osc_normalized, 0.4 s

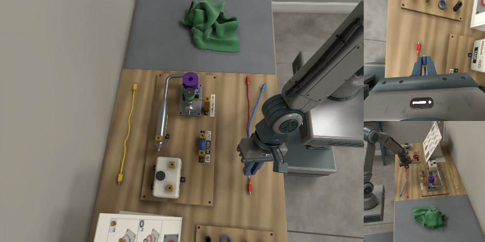R 383 350 67, 14 42 -90, 96 16 22, 12. Camera 528 467 759, 8 -35 -93, -100 -7 -6

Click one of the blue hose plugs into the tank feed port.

[0.468, 0.098, 0.133, -0.587, -0.361, 0.207, 1.00]
